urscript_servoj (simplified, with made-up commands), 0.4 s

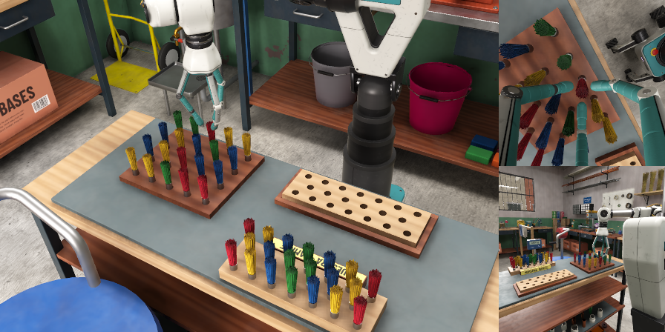R joints 130 65 -120 112 -77 87 107, 452 -278 955, 0 0 -100, -44 90 0, 30, tips 0 -21 200, 19 11 199, -19 11 199. Torso joints 280. Base. Camera 1303 336 1659, -66 -40 -63, -47 88 -6
servoj([2.2686, 1.1351, -2.0885, 1.9530, -1.3372, 1.5203, 1.8655])
rq_move(212)
set_thumb([0.000, -0.021, 0.200])
set_index([0.019, 0.011, 0.199])
set_middle([-0.019, 0.011, 0.199])
set_torso([0.280])
set_base([0.000, 0.000, 0.0000])

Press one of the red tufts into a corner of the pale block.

servoj([2.2445, 1.1390, -2.0948, 1.9599, -1.3587, 1.4957, 1.8690])
rq_move(231)
set_thumb([0.000, -0.013, 0.200])
set_index([0.012, 0.007, 0.199])
set_middle([-0.012, 0.007, 0.199])
